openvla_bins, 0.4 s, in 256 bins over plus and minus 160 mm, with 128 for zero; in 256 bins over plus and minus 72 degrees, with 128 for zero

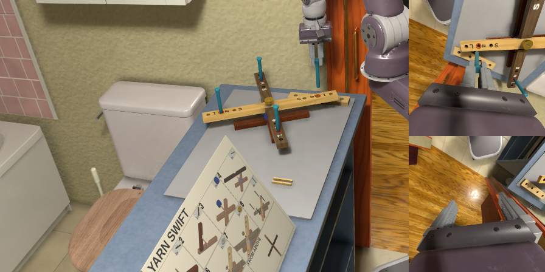R 704 -392 1712, 16 81 57, -94 29 -15, 94. L 352 -236 1792, 16 81 57, -97 4 22, 13. Base. Camera 1078, -16 -81 -57

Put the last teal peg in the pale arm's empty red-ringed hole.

128 128 128 128 128 128 255 126 143 128 128 128 128 0 128 128 128
